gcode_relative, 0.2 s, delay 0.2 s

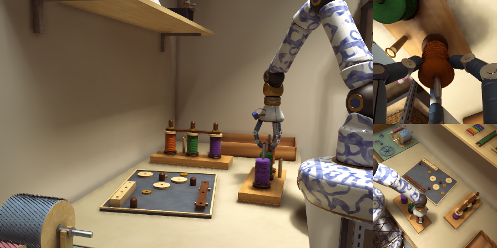R 330 -284 918, 1 1 -100, 43 -90 0, 41, tips 0 -27 146, 26 15 147, -24 16 147. Base. Camera 258 1121 1189, 27 -95 -14, -96 -27 2

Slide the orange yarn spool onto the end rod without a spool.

G91 G1 X-0.2 Y0.0 Z-1.3 A0.0 B0.0 C0.0 S25.7
